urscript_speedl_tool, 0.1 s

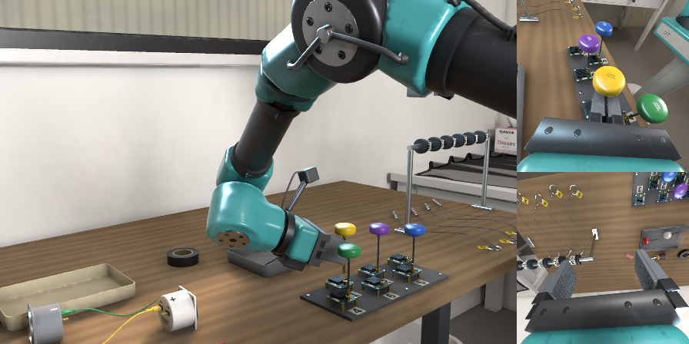R 347 29 1062, 0 100 0, -73 0 -68, 94. L 132 280 812, 89 38 25, 27 0 -96, 2. Camera 357, 0 18 98, 100 1 0

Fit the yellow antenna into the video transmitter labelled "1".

speedl(in_tool([0.000, 0.000, 0.000, 0.00, 0.00, 0.00]), a=5) # right
rq_move(0) # right
speedl(in_tool([-0.024, 0.008, 0.022, 0.00, 0.00, 0.00]), a=5) # left
rq_move(255) # left
